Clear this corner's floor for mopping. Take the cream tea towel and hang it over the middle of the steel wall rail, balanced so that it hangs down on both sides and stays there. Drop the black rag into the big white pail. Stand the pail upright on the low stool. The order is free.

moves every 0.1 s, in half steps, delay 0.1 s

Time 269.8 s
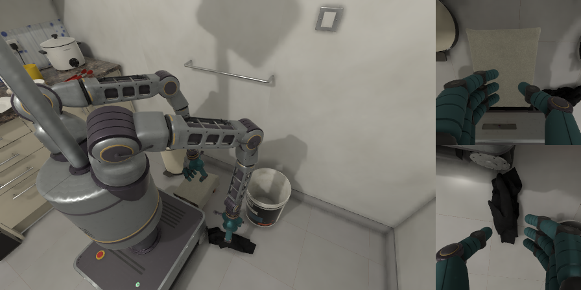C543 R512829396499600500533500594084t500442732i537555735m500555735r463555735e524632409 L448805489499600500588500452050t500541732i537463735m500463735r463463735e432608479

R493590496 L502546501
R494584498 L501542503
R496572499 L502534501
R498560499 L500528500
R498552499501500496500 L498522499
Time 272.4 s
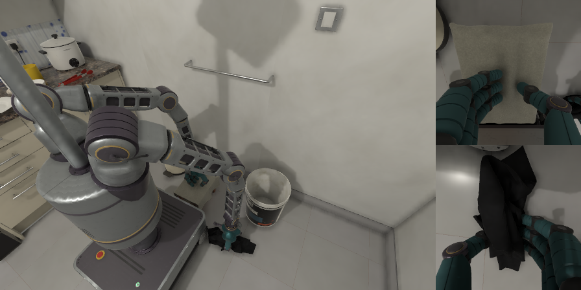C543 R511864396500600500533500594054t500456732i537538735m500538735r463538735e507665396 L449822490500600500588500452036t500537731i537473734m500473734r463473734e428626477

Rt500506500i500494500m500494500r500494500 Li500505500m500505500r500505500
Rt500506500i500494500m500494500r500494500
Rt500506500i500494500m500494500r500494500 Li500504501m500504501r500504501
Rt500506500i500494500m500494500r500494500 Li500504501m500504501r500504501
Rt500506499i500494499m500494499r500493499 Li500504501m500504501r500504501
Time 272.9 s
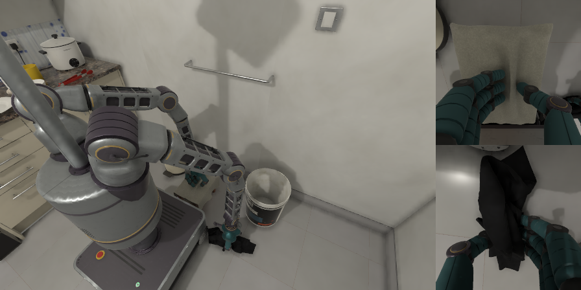C543 R511864396500600500533500594037t500464732i537530735m500529735r463530735e507665396 L449822490500600500588500452029t500537731i537480734m500480734r463480734e428626477

Rt500506499i500494499m500494499r500493499 Li500505500m500505500r500505500
Rt500506500i500494500m500494500r500494500 Li500505500m500505500r500505500
Rt500505500i500495500r500495500 Li500504500m500505500r500505500
Rt500505500i500495500m500495500r500495500 Li500504501m500504501r500504501
Rt500506500i500494500m500494500r500494500 Li500504501m500504501r500504501
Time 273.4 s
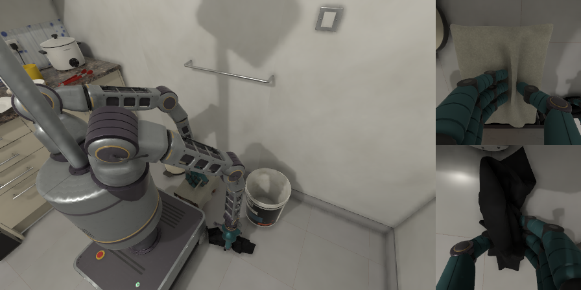C543 R511864396500600500533500594022t500471732i537521735m500521735r463521735e507665396 L449822490500600500588500452020t500537731i537487734m500488734r463488734e428626477

Rt500506500i500495500m500494500r500494500 Li500504501m500504501r500504501
Rt500506500i500494500m500494500r500494500 Li500504500m500504500r500505500
Rt500506499i500494499m500494499r500494499 Lt500496499i500502499m500502499r500502499
Rt500507499i500494499m500493499r500493499 Lt500485496i500506497m500506497r500506497
Rt500507499i500494499m500494499r500494499 Lt500475492i500511495m500510495r500510495
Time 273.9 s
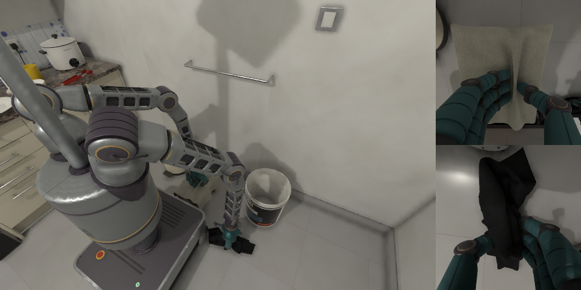C543 R511864396500600500533500594008t500478733i537514735m500514735r463514735e507665396 L449822490500600500588500452013t500536731i537494734m500495734r463495734e427626477

Rt500501499i500495500m500494499r500495500 Lt500476491i500511495m500511495r500510495
Ri500495500m500498499r500495500 Lt500481493i500509497m500510496r500509497
Rt500501499i500495500 L494494498m500512496
Rt500514495i500496498m500492497r500495497 L494476498
R500486500t500524490i500492495m500487495r500491495 L498452499t500482493i500503499r500502499
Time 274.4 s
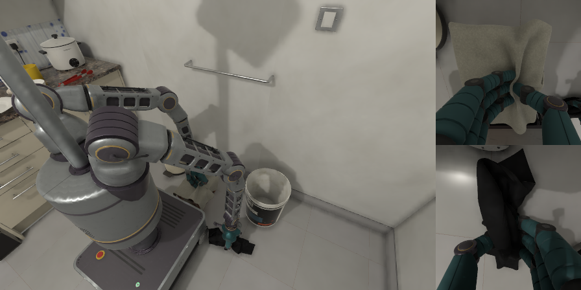C543 R511864396500600500533500594007t500477733i537508735m500512735r463507735e508665396 L449822490500600500588500452000t500524728i537506729m500496733r463507729e427626477

R500466500t500530486i500489494m500483493r500488494 L502430501m500515494
R502444501 L500414500t500484494
R499426502 L498402499i500501500
R499410502t500522489i500496498m500478491 L500394500t500485494r500501500
R499396502m500477491 L502390501499504504500
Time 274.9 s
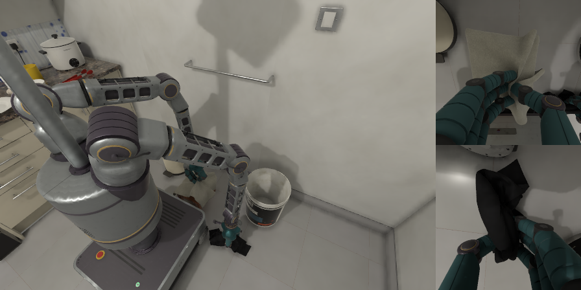C543 R511854396501600501533499594001t500488729i537498730m500517737r463497730e514655402 L449804490501600501588500452000t500519727i537508728m500492736r463508728e433607478

R500388500e550400528 L502388501499506504500
R499384502e545398525 L502386501499508504500
R499384502e540396519 L502388501501510504500
R499384502 L504388501501512504500t500486494
R498384499 L506388500503516503500
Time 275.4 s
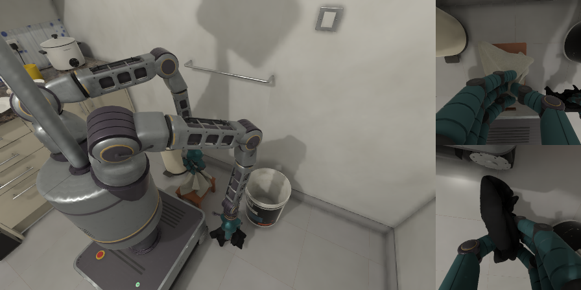C543 R511825396502600501533499594001t500489729i537496729m500518737r463496730e525628411 L449776490501600503585501447000t500519727i537508728m500492736r463508728e436578477

R500384500 L508388502503518503500
R500382500 L508388502505520506500
R499384502 L509388505505524506500t500486494
R497384501 L510388503507526504500e489408463
R497384501 L509388505507526504500e482406463
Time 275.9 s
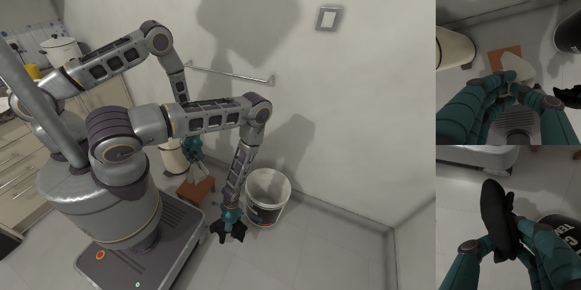C543 R511795396501600501533499594001t500489729i537496729m500518737r463496730e531600415 L452747491500600507575505434000t500518727i537508728m500491736r463508728e436551468

R499382502 L509392505507526504500
R500382500 L511396504506524506500
R500386500 L507408504506522506500
R498390499 L505420504505518504500
R497400501 L503438503503514503500
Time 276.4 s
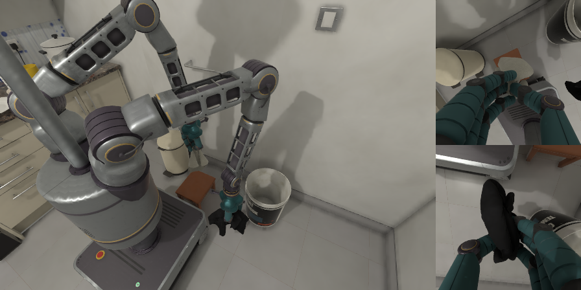C543 R511765396501600500533499594001t500489729i537496729m500518737r463496730e531570415 L454721493500599514558511419000t500518727i537508728m500491736r463508728e430527458

R497414501 L504454501503512503500
R500434500 L502472501
R501452498
R500470500 L498496499500500500500
hold
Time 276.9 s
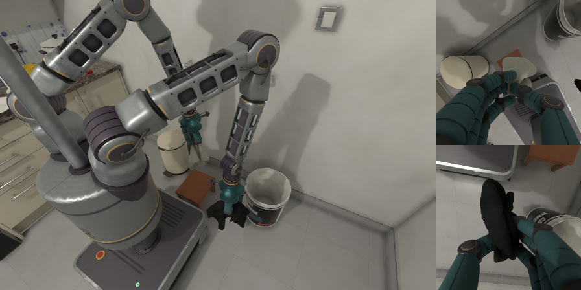C543 R511745396501600500533500594001t500489729i537496729m500518737r463496730e527549412 L455711493500599516551514415000t500518727i537508728m500491736r463508728e427519454

hold
hold
hold
hold
hold
